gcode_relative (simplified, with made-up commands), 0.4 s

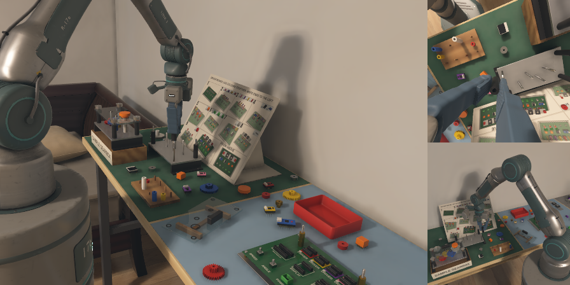R 359 438 948, -1 -1 -100, 20 98 -1, 15. Base. Camera 355 -786 1363, 10 93 -35, 100 -9 5

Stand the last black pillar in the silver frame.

G91 G1 X0.1 Y13.2 Z0.2 A0.0 B0.0 C0.0 S9.2
